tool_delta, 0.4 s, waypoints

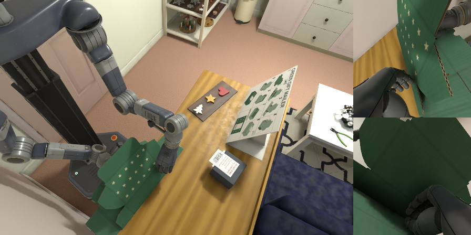R -160 911 227, 65 49 -58, 36 -87 -33, 4, tips 15 38 124, 21 57 125, 4 57 125, -12 58 122, -28 60 109. L -18 864 332, 10 97 22, 43 -24 87, 71, tips 15 -5 124, 22 -93 125, 4 -89 126, -12 -89 122, -27 -89 109. Base. Camera 933, 3 84 54, 100 -3 0

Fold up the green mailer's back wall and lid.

R500490504502500499531t503469503i500500500m500499500r500500500l500500500 L445563498509501494501t500501500i500501500m500500500r500500500l499498500 B500500500
